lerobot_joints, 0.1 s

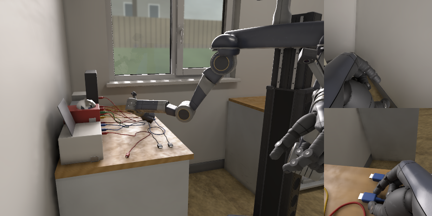R joints 64 39 -9 49 -51 -98 158, 159 -727 774, -27 -68 -68, -93 37 0, 4, tips 16 33 124, 16 61 125, 6 44 70, -10 40 62, -21 40 55. L joints -1 27 20 121 4 -91 47, 526 265 995, 56 -47 -68, -65 -76 -1, 18, tips 15 -24 124, 15 -71 125, 6 -43 74, -10 -40 66, -21 -39 60. Torso joints 521. Base. Camera 915 418 1175, -59 -77 -23, -79 61 0
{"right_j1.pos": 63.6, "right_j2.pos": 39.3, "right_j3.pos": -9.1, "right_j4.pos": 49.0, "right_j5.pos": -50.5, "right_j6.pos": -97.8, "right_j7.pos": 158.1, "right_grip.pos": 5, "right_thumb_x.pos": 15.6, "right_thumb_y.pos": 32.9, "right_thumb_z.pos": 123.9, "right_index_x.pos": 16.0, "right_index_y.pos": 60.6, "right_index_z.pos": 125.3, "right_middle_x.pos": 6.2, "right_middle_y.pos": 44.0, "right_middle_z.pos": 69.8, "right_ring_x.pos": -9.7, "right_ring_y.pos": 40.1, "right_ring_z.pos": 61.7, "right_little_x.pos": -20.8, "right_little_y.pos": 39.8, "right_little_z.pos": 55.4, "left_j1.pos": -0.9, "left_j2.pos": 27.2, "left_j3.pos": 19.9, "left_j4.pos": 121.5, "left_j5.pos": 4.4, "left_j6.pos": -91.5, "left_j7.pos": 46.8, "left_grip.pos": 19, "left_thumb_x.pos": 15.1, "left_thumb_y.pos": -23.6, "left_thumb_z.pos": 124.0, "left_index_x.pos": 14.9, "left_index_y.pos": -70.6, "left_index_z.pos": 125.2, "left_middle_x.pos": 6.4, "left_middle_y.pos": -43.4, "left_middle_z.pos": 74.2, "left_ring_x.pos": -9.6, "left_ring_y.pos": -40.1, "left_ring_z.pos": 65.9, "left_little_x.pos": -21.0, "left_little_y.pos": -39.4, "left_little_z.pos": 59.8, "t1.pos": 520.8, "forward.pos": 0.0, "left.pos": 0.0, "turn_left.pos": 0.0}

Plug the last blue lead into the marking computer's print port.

{"right_j1.pos": 63.8, "right_j2.pos": 38.7, "right_j3.pos": -9.2, "right_j4.pos": 51.9, "right_j5.pos": -50.6, "right_j6.pos": -98.2, "right_j7.pos": 156.1, "right_grip.pos": 0, "right_thumb_x.pos": 17.0, "right_thumb_y.pos": 45.9, "right_thumb_z.pos": 119.8, "right_index_x.pos": 17.9, "right_index_y.pos": 47.1, "right_index_z.pos": 121.0, "right_middle_x.pos": 6.2, "right_middle_y.pos": 44.0, "right_middle_z.pos": 66.8, "right_ring_x.pos": -9.7, "right_ring_y.pos": 40.1, "right_ring_z.pos": 58.7, "right_little_x.pos": -20.8, "right_little_y.pos": 39.8, "right_little_z.pos": 53.4, "left_j1.pos": -0.9, "left_j2.pos": 27.2, "left_j3.pos": 19.9, "left_j4.pos": 121.5, "left_j5.pos": 4.4, "left_j6.pos": -91.5, "left_j7.pos": 46.8, "left_grip.pos": 19, "left_thumb_x.pos": 15.0, "left_thumb_y.pos": -23.6, "left_thumb_z.pos": 124.0, "left_index_x.pos": 14.8, "left_index_y.pos": -70.9, "left_index_z.pos": 124.9, "left_middle_x.pos": 6.4, "left_middle_y.pos": -43.5, "left_middle_z.pos": 74.5, "left_ring_x.pos": -9.7, "left_ring_y.pos": -40.4, "left_ring_z.pos": 65.2, "left_little_x.pos": -20.8, "left_little_y.pos": -39.4, "left_little_z.pos": 60.0, "t1.pos": 520.9, "forward.pos": 0.0, "left.pos": 0.0, "turn_left.pos": 0.0}
